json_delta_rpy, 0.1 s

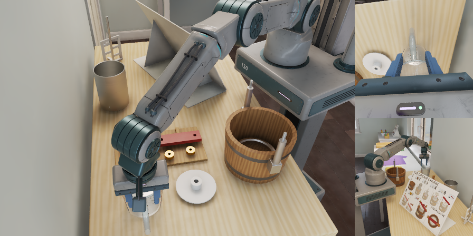R 710 247 115, -2 -10 -99, 94 -33 1, 48. Base. Camera 839 640 724, -36 -66 -66, -87 49 0

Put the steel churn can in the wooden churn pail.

{"arm": {"position": {"x": -0.3, "y": -5.2, "z": 5.0}, "rotation": {"roll": 0.3, "pitch": 0.3, "yaw": -3.4}}}
